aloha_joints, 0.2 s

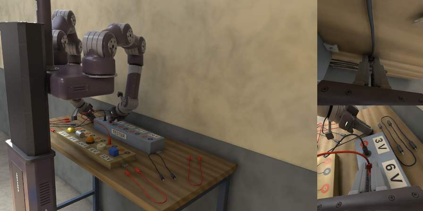R joints -24 74 20 101 -52 -63 166, 324 103 907, 9 81 -58, 99 -12 -2, 11. L joints 39 49 83 60 -27 -51 -9, 351 322 838, 64 6 -77, -9 100 0, 11. Torso joints 888. Base. Camera -514 -1049 1348, 70 67 -25, 70 -71 5
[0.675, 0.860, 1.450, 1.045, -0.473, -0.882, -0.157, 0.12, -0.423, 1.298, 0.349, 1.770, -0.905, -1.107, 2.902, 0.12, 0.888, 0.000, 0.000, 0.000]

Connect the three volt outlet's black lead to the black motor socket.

[0.670, 0.864, 1.447, 1.043, -0.472, -0.877, -0.152, 0.00, -0.429, 1.300, 0.347, 1.767, -0.896, -1.092, 2.907, 0.00, 0.887, 0.000, 0.000, 0.000]
